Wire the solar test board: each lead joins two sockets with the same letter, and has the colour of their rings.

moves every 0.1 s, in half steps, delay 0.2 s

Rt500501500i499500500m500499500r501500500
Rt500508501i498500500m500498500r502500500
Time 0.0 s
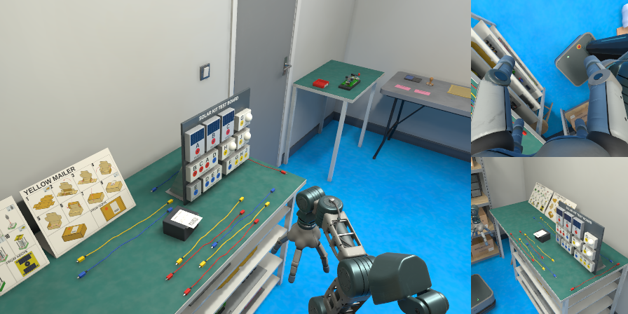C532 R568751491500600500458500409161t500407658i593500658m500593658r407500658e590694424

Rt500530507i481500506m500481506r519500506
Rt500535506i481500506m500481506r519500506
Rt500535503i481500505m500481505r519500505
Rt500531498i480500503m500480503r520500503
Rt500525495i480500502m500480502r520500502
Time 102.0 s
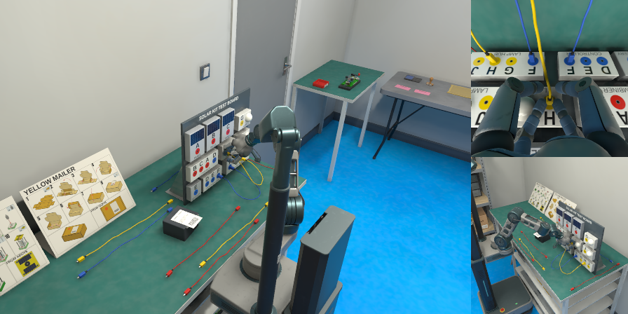C532 R506756665444573540417451472030t500472658i528500658m500520659r480500659e558683577

R497502501502500501500m500508499
R504494495507500509500m500509500r492500500
R510486491514498519500m500509502r492500501
R516484487516498524500m500505504r495500503
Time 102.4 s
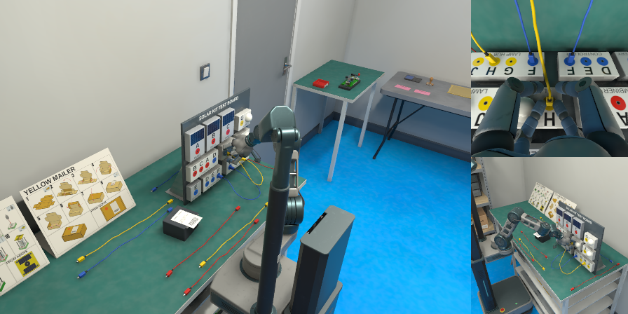C532 R506756665443572540418451472033t500472658i528500658m500523656r477500657e558683577

R518486488516500524500m500499502r502500501
R512490492511502515500m500495500r505500500
hold
R500500500501500503500m500496499r502500499
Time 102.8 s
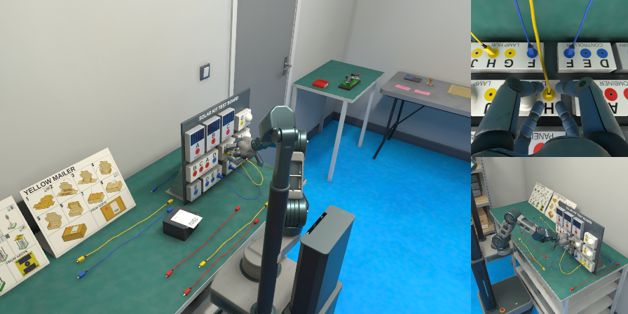C532 R509753663433557547426442466038t500472658i528500658m500529659r473500659e564683574

Rm500498499
hold
hold
Rt500511500i492500501m500492500r508500500
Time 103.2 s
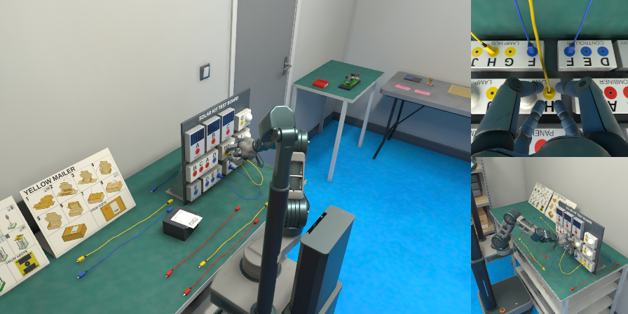C532 R509753663432555548427441465034t500472658i528500658m500524658r476500658e565683573

Rt500514500
Rt500512500i492500501r507500500
Rt500506499i492500500m500497499
Ri492500500
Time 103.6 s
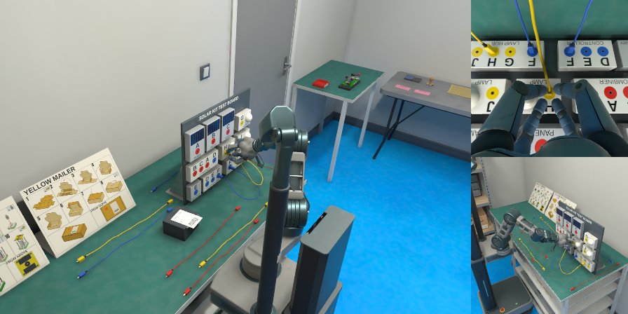C532 R509753663432555548427441465017t500483658i522500659m500518658r482500658e566683573

Ri491500499
Ri493500499
Ri493500498
Ri489500496
Ri486500494
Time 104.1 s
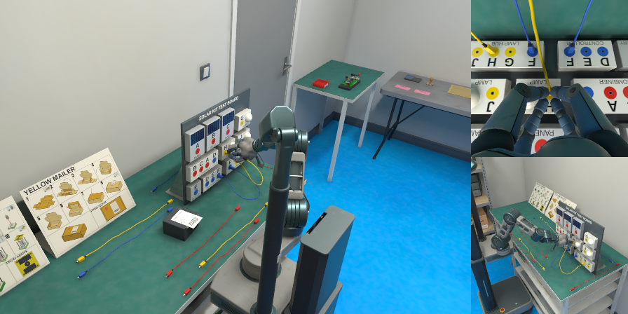C532 R509753663432555548427441465011t500486657i514500659m500516657r484500658e566683573

Rt500501500i485500493
Rt500502500i485500492
Rt500504499i489500493
Rt500505498i492500494
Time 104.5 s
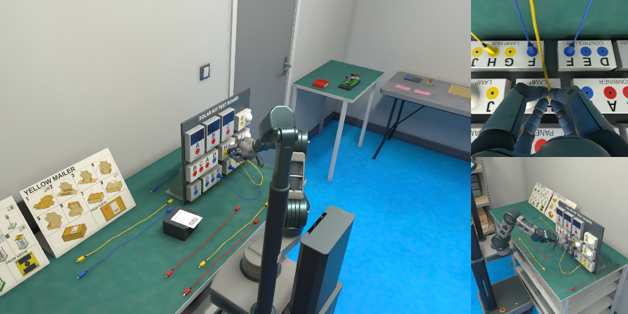C532 R509752663432555548427441465013t500485658i508500657m500516657r484500658e566683573

R499500502t500506498i495500496
R497500503t500506497i497500497
R496500505
R493500506
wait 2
R490502504
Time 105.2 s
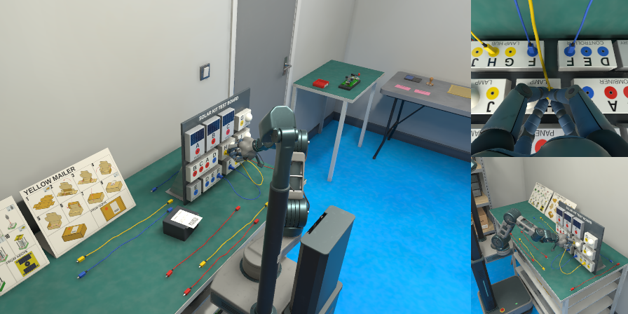C532 R509752663432556548427441465011t500487658i509500656m500516657r484500658e565683574

R488504504
R485504505
R482504508
R478502510
R478502510
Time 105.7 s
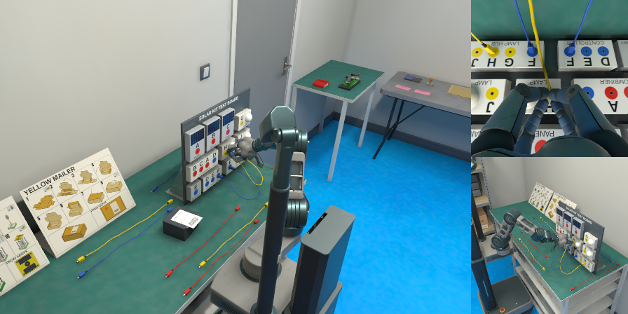C532 R509753663432556548427441466011t500487657i509500656m500516657r484500658e565683574

R482504508t500498501i500500502
Rt500496502i496500501
Rt500495502i493500499
R481506509t500495502i493500499
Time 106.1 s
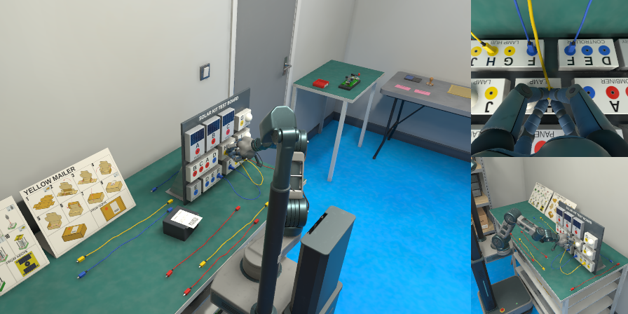C532 R508752664433556548427441466010t500488657i510500656m500516657r484500658e564683574

R481506509502498501500i494500499
Rt500497502
hold
hold
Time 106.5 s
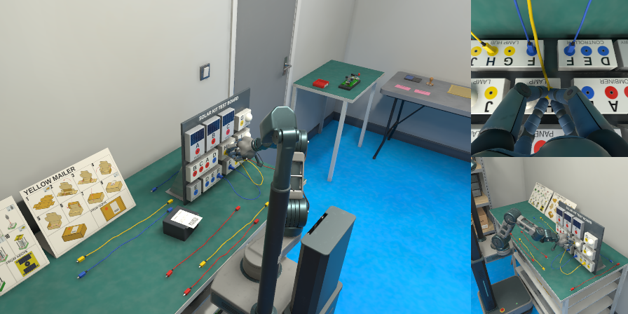C532 R508752663432556548427441465014t500484658i509500658m500516657r484500658e564683574

R478504510
R476504511
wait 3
R484502508
R491500507
R499502502t500505497i502500499
R506502496t500508495i505500500
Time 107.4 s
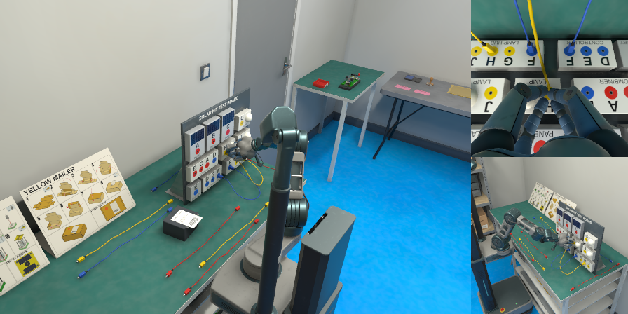C532 R508752663433557547427442465015t500483660i508500658m500516657r484500658e564683574

R506502496t500511493i508500500
Rt500510493i507500500
R503502499t500507496
Rt500502500i500500501
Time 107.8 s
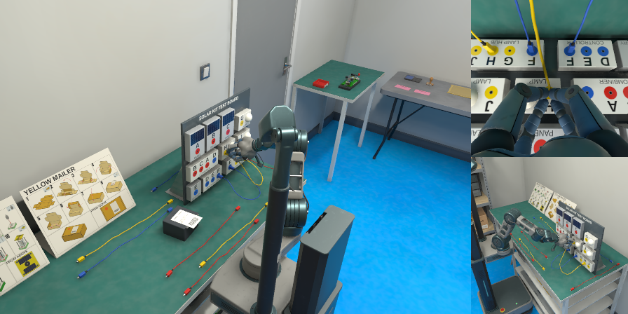C532 R509752663432555548427441464009t500489656i511500658m500516657r484500658e565683574

R501500498
hold
Rt500488501i508500500m500508500r492500500
Rt500489498i508500500
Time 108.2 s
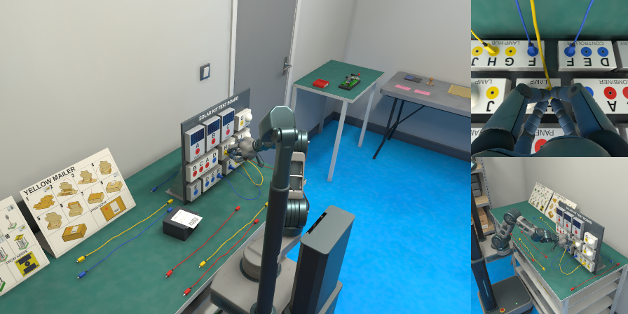C532 R509752663432555548427441464007t500491655i514500658m500516657r484500658e566683574

R498500499t500488498m500508499r492500499
Rt500489501i508500499m500509500r492500499
Rt500492503i508500499r493500500
Rt500496503
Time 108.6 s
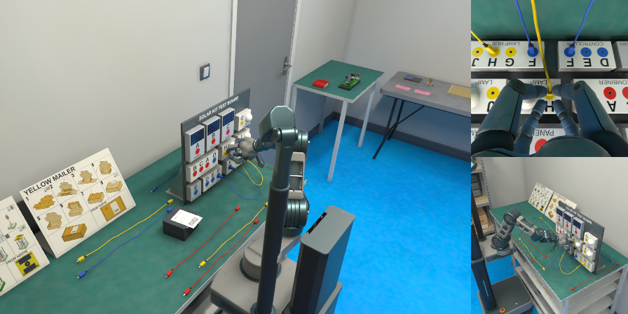C532 R510753663432555548427441465025t500480654i521500658m500523657r477500658e566683573

Rt500499502i503500500
hold
Rr499500500
hold
hold
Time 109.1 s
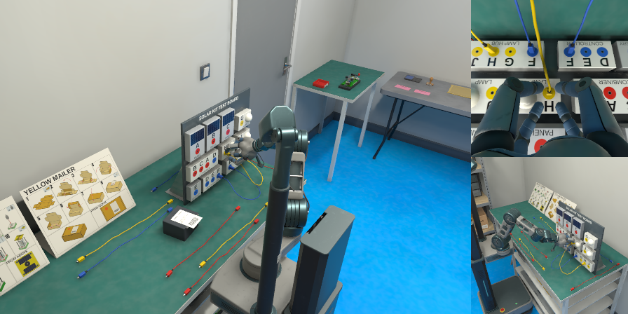C532 R509752663432555548427441465040t500472657i528500657m500530657r470500657e566683573

Rt500513500i493500501m500493501r507500501
hold
Rt500511500i492500501m500493501r507500501
Ri492500501m500491500r509500500
Rt500502500i492500500m500492499r508500499
Ri491500499m500494499
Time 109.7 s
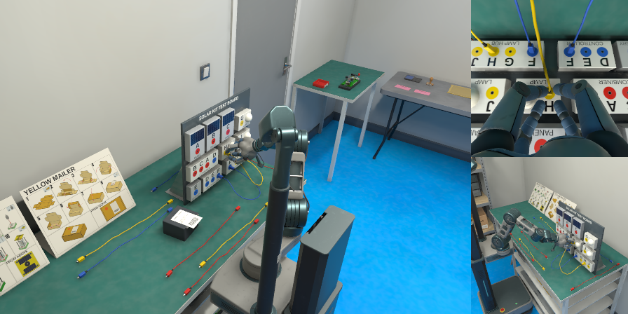C532 R509752663432555548427441465021t500484658i522500659m500524658r476500658e566683573

Ri493500498
hold
Ri493500498
Ri490500497
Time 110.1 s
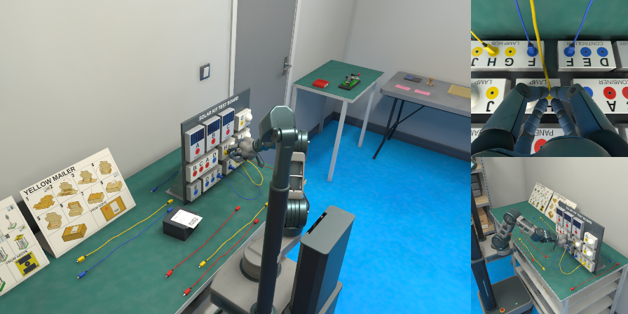C532 R509752663432555548427441465012t500486658i513500658m500516657r484500658e566683573

Ri488500496
Rt500502499i488500495
Ri491500495
R499500502t500504498i495500496
R498500504t500505498i499500498
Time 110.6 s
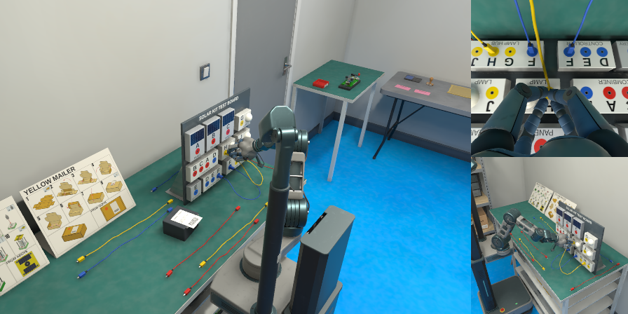C532 R509752663432556548427441465012t500485658i507500658m500516658r484500658e566683573

R496500505t500506497i502500499
R494500504i503500499
R494500504
R492500503t500496502i500500501
Rt500493504i496500501
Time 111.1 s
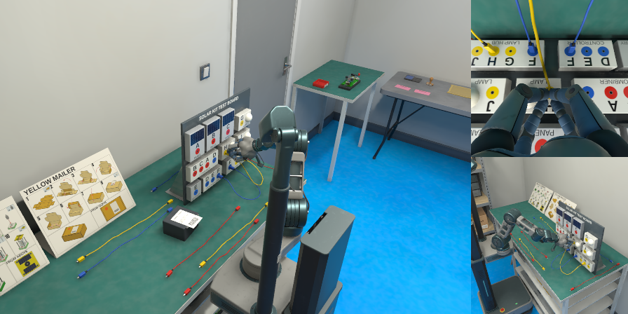C532 R509752663432556548427441465008t500490656i510500656m500516658r484500658e565683574

Rt500490505i492500499
Rt500491504i493500500
Rt500495501i494500499
Rt500502498i497500498
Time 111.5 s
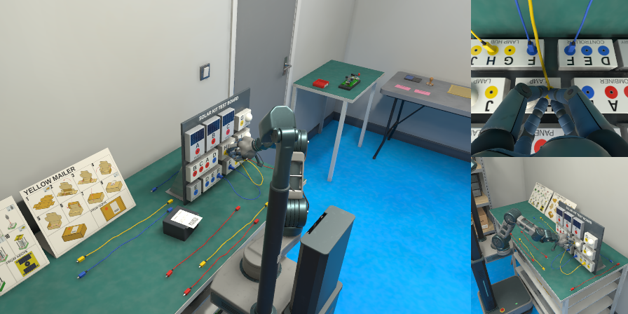C532 R508752663432556548427441465016t500482660i508500658m500516658r484500658e565683574

R494502504t500506497i501500498
R490504502t500506498i507500501
R488504504t500510496i508500500
R485502505500500500500t500513495i508500501
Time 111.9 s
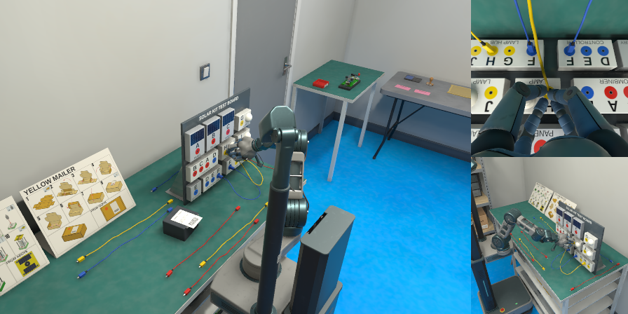C532 R508752663432556548427441465016t500482659i508500657m500516658r484500658e565683574

R484502506t500514494
R482502506i506500504
Rt500509495i499500502
Rt500507495i492500499
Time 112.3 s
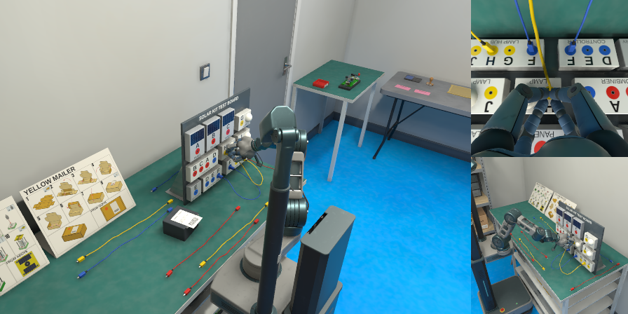C532 R508752664432556548427441466009t500488657i512500656m500516658r484500658e564683574

R481504505
hold
Rt500494503i498500500
Rt500492505i497500501
Rt500489506i495500500
R487502505t500489506i494500500
R494502504t500494503i493500499
